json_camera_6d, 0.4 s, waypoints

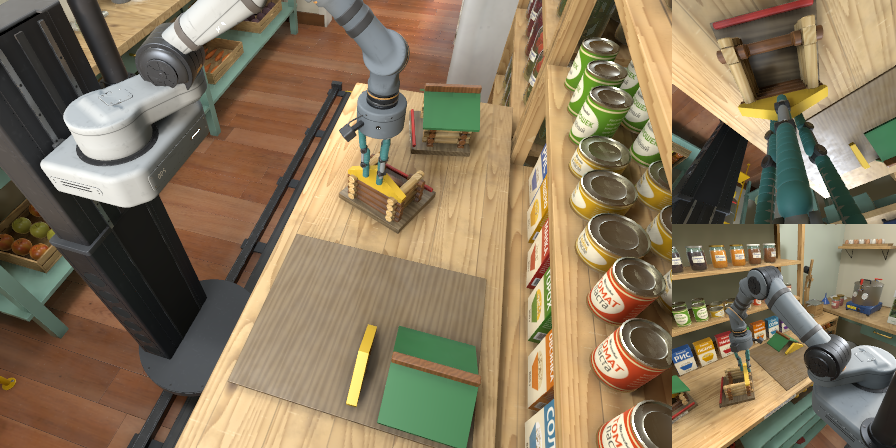R 94 -121 990, 1 64 77, 98 14 -12, 30. Base. Camera 814, -1 -65 -76
{"arm": {"position": [0.094, -0.121, 0.990], "rotation": [0.183, -0.755, 0.630, 0.983, 0.136, -0.122], "gripper": 0.030}, "base": [0.000, 0.000, 0.000]}

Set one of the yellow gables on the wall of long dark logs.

{"arm": {"position": [0.094, -0.121, 0.990], "rotation": [0.183, -0.755, 0.630, 0.983, 0.137, -0.121], "gripper": 0.045}, "base": [0.000, 0.000, 0.000]}
